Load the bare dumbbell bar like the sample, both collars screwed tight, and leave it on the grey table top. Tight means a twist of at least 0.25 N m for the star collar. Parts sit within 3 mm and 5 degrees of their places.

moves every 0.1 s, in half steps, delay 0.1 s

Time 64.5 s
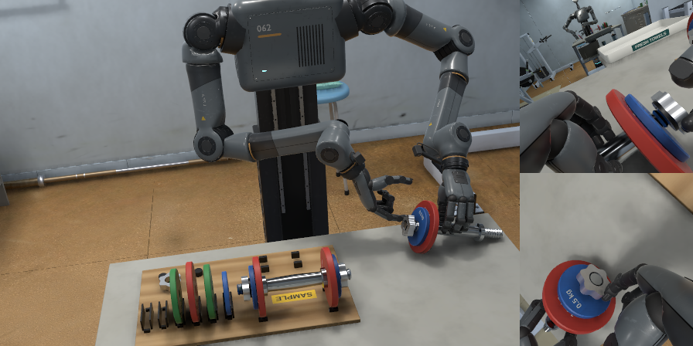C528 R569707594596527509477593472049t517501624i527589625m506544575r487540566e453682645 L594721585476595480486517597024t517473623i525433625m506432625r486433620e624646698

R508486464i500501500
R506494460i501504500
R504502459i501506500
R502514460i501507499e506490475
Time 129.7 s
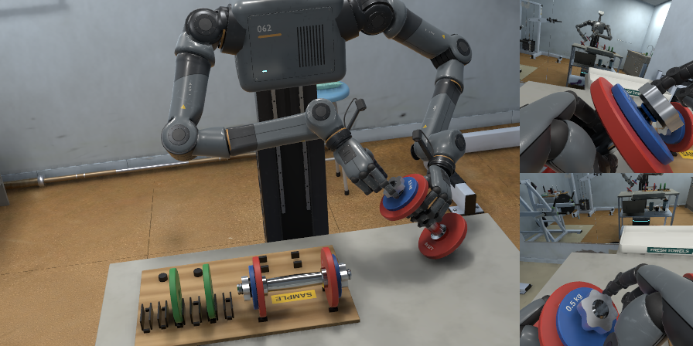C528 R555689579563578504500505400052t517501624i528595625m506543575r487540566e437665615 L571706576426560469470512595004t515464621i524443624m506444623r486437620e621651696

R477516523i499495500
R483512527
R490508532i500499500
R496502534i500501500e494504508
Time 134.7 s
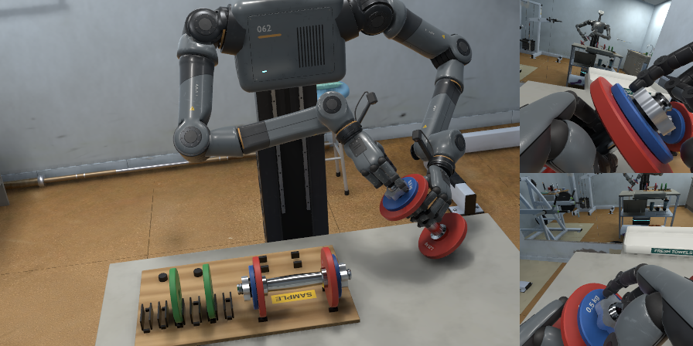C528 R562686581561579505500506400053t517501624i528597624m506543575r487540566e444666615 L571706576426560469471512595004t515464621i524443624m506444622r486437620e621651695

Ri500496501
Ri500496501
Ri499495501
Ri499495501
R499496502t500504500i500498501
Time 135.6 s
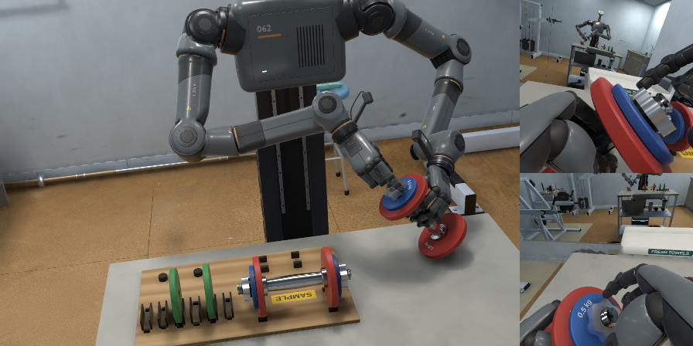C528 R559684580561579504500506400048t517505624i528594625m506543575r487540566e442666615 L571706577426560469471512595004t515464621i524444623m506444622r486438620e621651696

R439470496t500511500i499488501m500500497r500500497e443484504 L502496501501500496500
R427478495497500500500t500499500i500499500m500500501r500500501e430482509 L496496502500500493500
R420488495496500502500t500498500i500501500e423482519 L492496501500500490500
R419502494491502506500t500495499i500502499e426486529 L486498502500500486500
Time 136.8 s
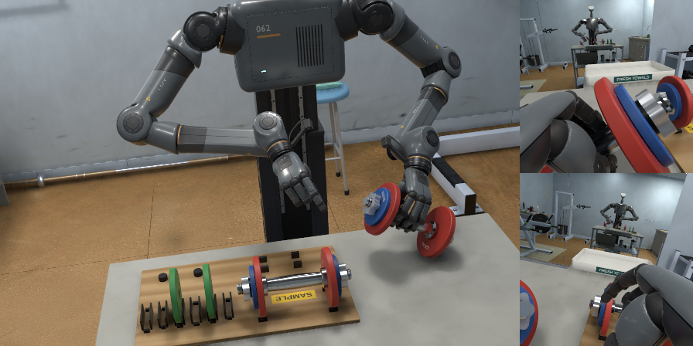C528 R514696572546584472493472404042t517507624i527586625m506543575r487540567e407660634 L561711576448581472476517595003t515464621i524444623m506445622r486438620e614660694

R512554501494502501500 L492500501498500482500
R518546505 L493500500500500483500
R517532507 L494500501500500483500t504478491i499514495r500501500
R509518504 L494498501498500482500
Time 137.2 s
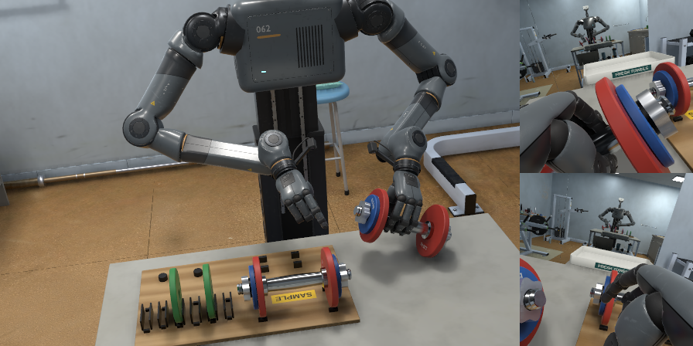C528 R516706572545584470492470405042t517507624i527586625m506543575r487540567e411664635 L558714576460587473478519596004t515464621i524443624m506445622r486438620e611664693

L492498501499500480500
L491494499498500482500
L488488496497500483500
R498498503 L488480496497500483500
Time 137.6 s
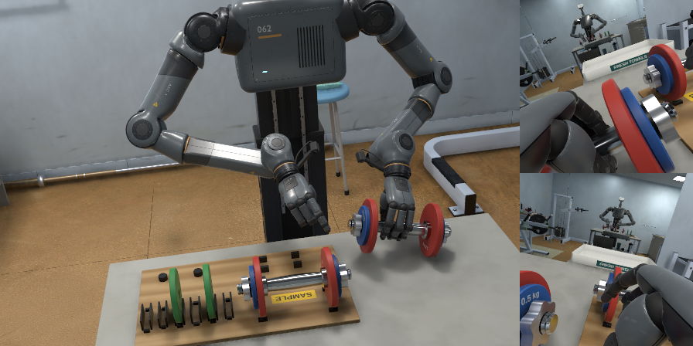C528 R517707572545584470492470405042t517507624i527586625m506543575r487540567e411665635 L556719576471592474480521596005t514465622i524443624m506445622r486439620e608667691

L487478498498502482500
L487478498498502482500
L484474498497502483500
L483478500497500483500
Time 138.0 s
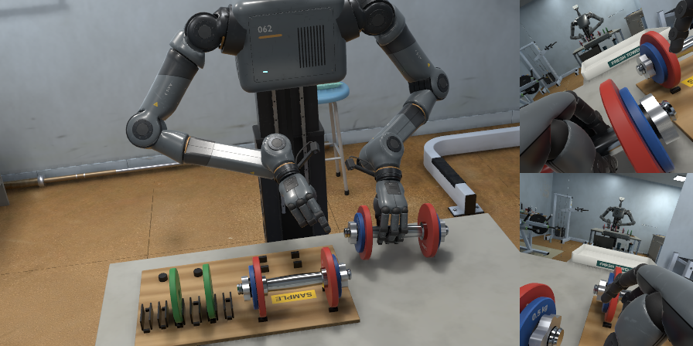C528 R518707572545584470493470405042t517507624i527586625m506543575r487540567e411665635 L554722576484596476483522596005t514466622i524443624m506445622r486439620e604670689

L480476501498500482500
L480478503500502483500
L482476502499502484500
L484476501498502486500
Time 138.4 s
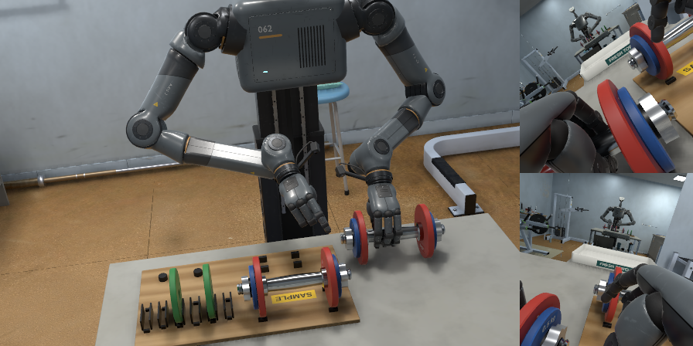C528 R517707572545584470493470405042t517507624i527586625m506543575r487540567e411665635 L552723575496597476486523596006t514466622i524444624m506444623r486438620e601673686

L488478504
L489478505499502494500
R497498505 L490478503500500497500
hold
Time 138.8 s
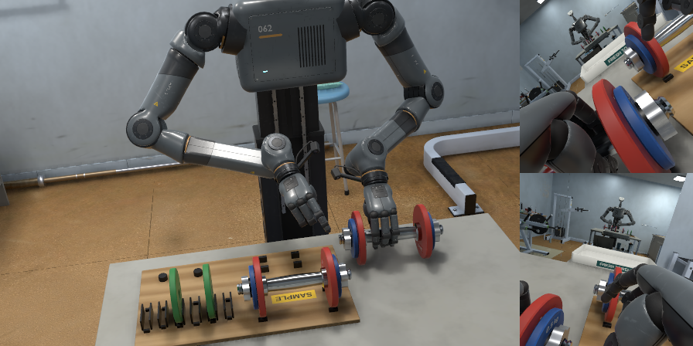C528 R517707572545584470492470405042t517507624i527586625m506543575r487540567e411665635 L551724575501597476488524596006t514466622i524444624m506444623r486437621e600674684

hold
hold
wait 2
R494496505
hold
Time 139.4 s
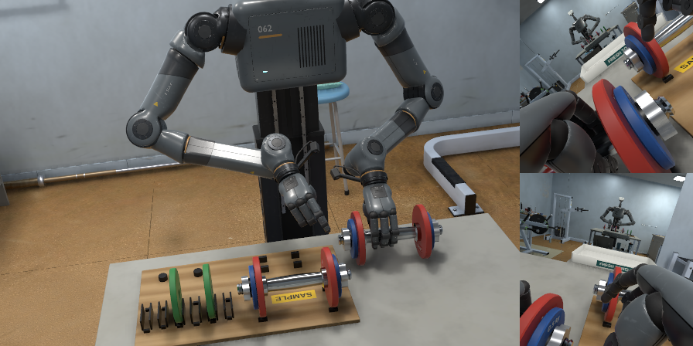C528 R517707572545584470492470405042t517507624i527586625m506543575r487540567e411665635 L551724575501597476487524596006t514466622i524444624m506444623r486437621e600674684

R497498505 L495478504
hold
hold
L499500502t504481493i499511496m500502499
L499500502500500500500t501493499i500504499m500501500r500501500
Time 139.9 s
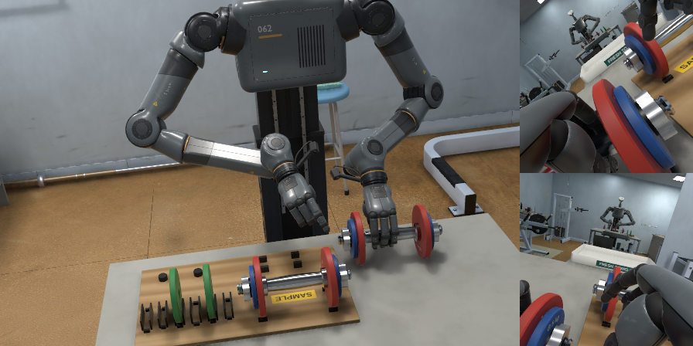C528 R517707572545584470492470405042t517507624i527586625m506543575r487540567e411665636 L551724575500597476488524596006t514466622i524444624m506444623r486437621e600674684

Lt500501500i500499500m500499500r500499500
Lt500501500i500499500m500498500r500498500
L502498504t500500499i500498500m500498500r500497500
Lt500500499i500498500m500498500r500497500
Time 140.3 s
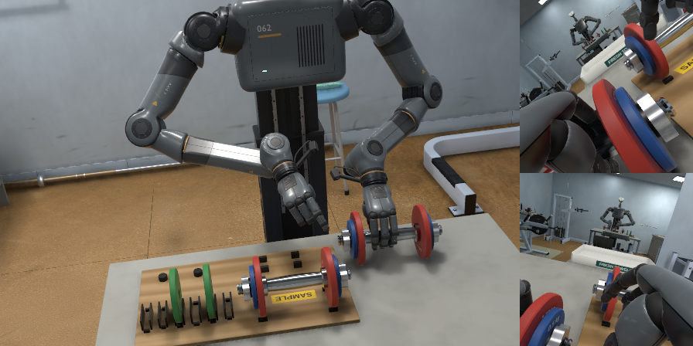C528 R517707573545584470492470405042t517507624i527586625m506543575r487540567e411664636 L551724574500597475488525596011t514470623i524443624m506443623r486437621e599674684

Lt501503500i501493500m500493500r499494500
L500500503t502510500i501487500m500487500r499490500
L502492501t503516500i502484500m500480500r499489500
L503482502t502510501m500487501r499492500
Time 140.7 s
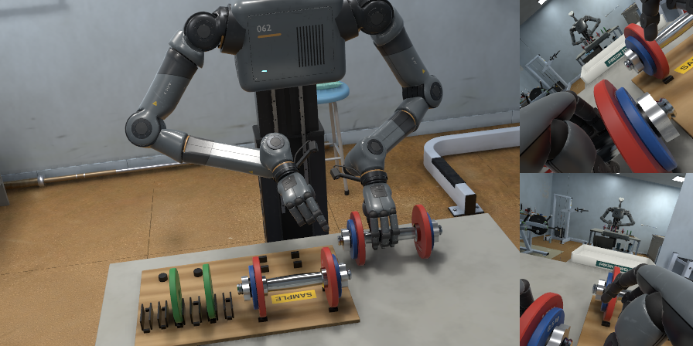C528 R517707573545584470492470405042t517507624i527586625m506543575r487540567e411665636 L551723575500597475488525596023t515474623i525435624m506435623r485430621e600674684

L506466502t501504501m500495501r500497500
L510450502
L516440502t500499500
L525438503
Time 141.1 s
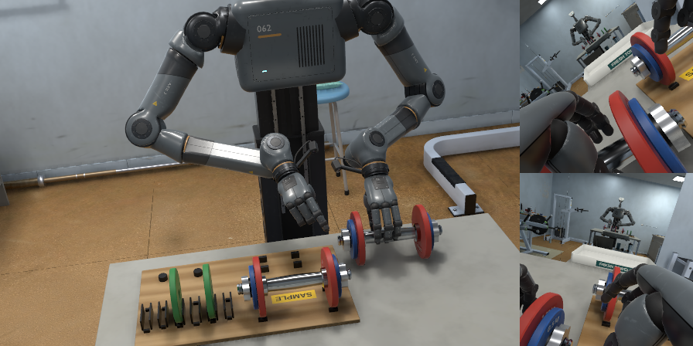C528 R517707573545584470492470405042t517507624i527586625m506543575r487540567e411665636 L552716575500597475488524596045t517484624i526424624m506423625r485422621e602673684

L537438504
L551440504
L561444507e548456515
L567448506500500503500
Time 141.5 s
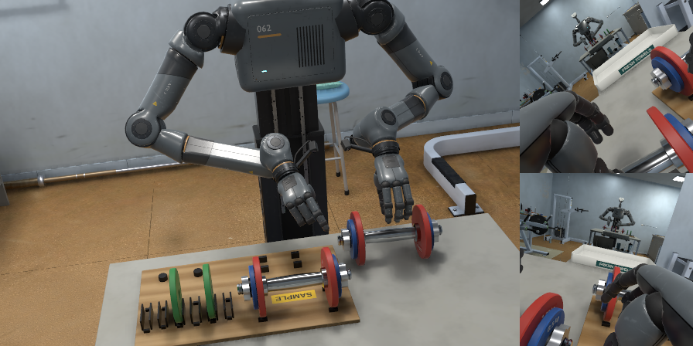C528 R517707573545584470492470405042t517507624i527586625m506543575r487540567e411665636 L560703576500597475488524596044t517484623i526424624m506423625r485423621e608668686

L567460506502500511500
L567476506502500518500
L568494504503500527500
L568508504503500534500
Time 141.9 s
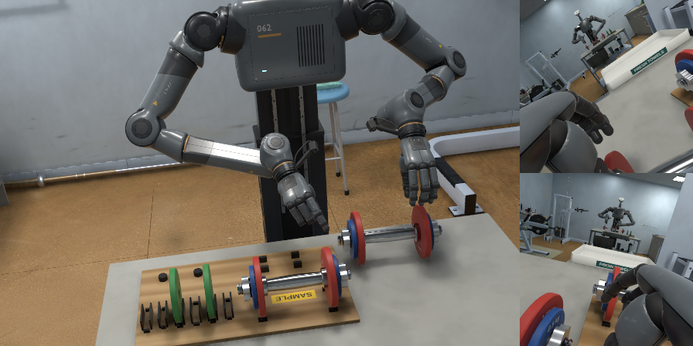C528 R517707573545584470492470405042t517507624i527586625m506543575r487540567e411664636 L574694577493597476486523596044t517484623i526424624m506423625r485423621e618657692

L568516504502500538500
L568520504502498538500
L562526502503498531500
L555534502502498521500
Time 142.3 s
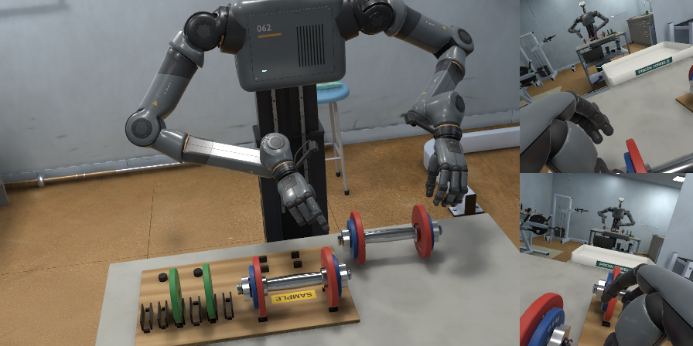C528 R517707573545584470492470405042t517507624i527586625m506543575r487540567e411664636 L587697578467592478481516597044t517484623i526424624m506423625r485423621e624645698

L548540502502500511500
L538542502
L525534503
L516522502
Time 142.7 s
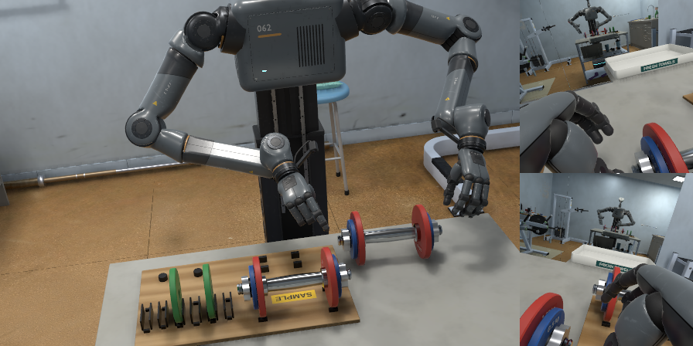C528 R517707573545584470492470405042t517507624i527586625m506543575r487540567e411664636 L598706579458588479480513597044t517484623i526424624m506423625r485423621e628639696

L506512502
hold
L500500500
hold
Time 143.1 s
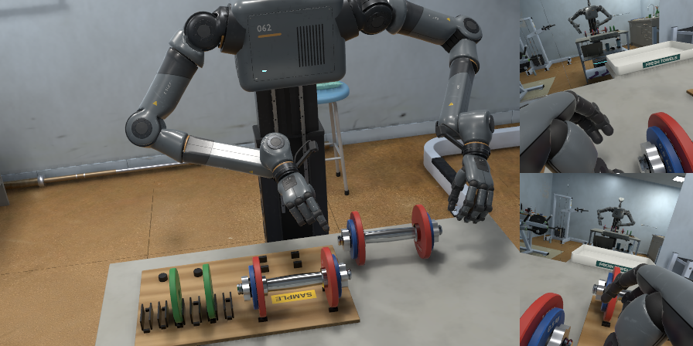C528 R517707573545584470492470405042t517507624i527586625m506543575r487540567e411664636 L600708579458588479480513597044t517484623i526424624m506423625r485423621e628639696

Li500499500
Lt500503501i501495502m500504498r500501500
Lt500512501i501486502m500519488r501513496
Lt500521500i502480500m500527472r502529479
Lt501522498i502481498m500526460r502535456
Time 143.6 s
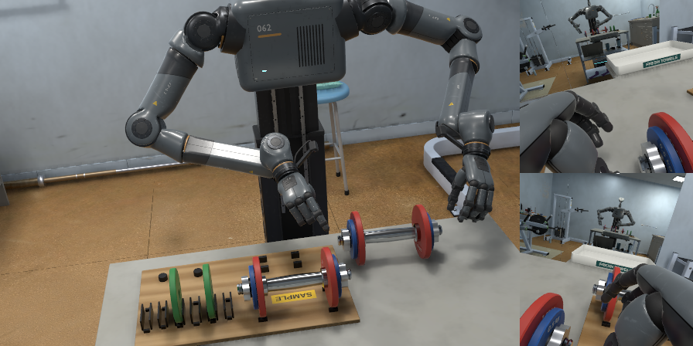C528 R517707573545584470492470405042t517507624i527586625m506543575r487540567e411664636 L600708579458588479479513597050t517491625i527413626m506437616r485432618e628639696

Lt500518497i501486497m500513466r501521454
Lr500507474
Lm500501492r500501492
Li500498500r500500496
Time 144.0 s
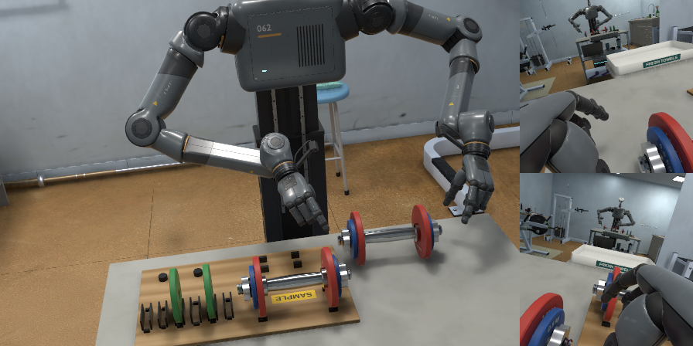C528 R517707573545584470492470405042t517507624i527586625m506543575r487540567e411664636 L600708579458588479479513597070t517513622i529396623m506456577r487460571e628639696

Lr500499496
hold
hold
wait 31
R502502504493502500500i500498500 L494500498504500501500t500488502i499505502
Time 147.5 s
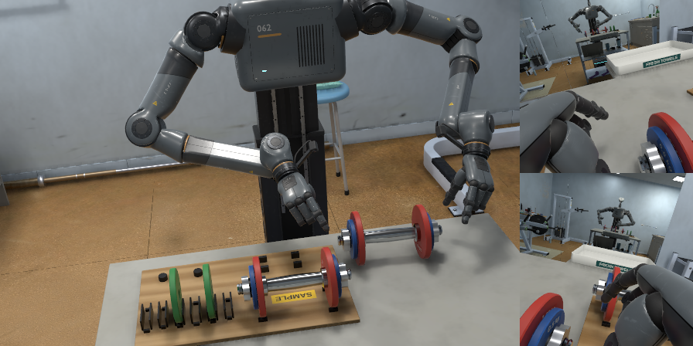C528 R517707573545584470492470405042t517507624i527586625m506543575r487540567e411664636 L600708579458588479479513597071t517513622i529394624m506457575r487460567e628639696

R506506509486502500500t500504500i499493500m500500498r500500499 L491502496512500501500t500483502i499510502
R510512514478502499500t500501500i500498500m500501500r500500499 L485506494519500501500t500484501i499511501
R515518518471502499500i500501500r500499500e517520514 L479508492524498500500t500490500i499511500e517482455
R516520519470502498500m500500501r500500501 L477508491529498501500i499509499e515484447
